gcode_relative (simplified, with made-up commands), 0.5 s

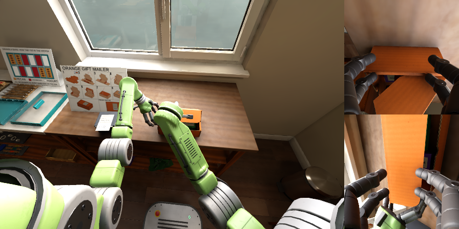R 522 45 193, 65 1 -76, -76 -1 -65, 45, tips 18 -31 146, 18 30 147, -18 30 147, -18 -30 147. L 581 147 82, 1 -43 -90, 100 1 0, 84, tips 18 50 146, 18 -50 147, -18 -51 146, -18 50 146. Base. Head 5 51. Camera 103 8 710, 63 6 -78, 9 -100 0

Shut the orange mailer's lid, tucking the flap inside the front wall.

T1 G91 G1 X20.7 Y-0.3 Z-55.4 A0.0 B1.0 C0.0 S45.8
T1 M100 (ring) 0.0 -1.1 0.2
T2 G91 G1 X-1.5 Y-1.1 Z1.3 A0.0 B-0.1 C0.0 S84.1
M100 (base) -0.3 -0.1 0.0
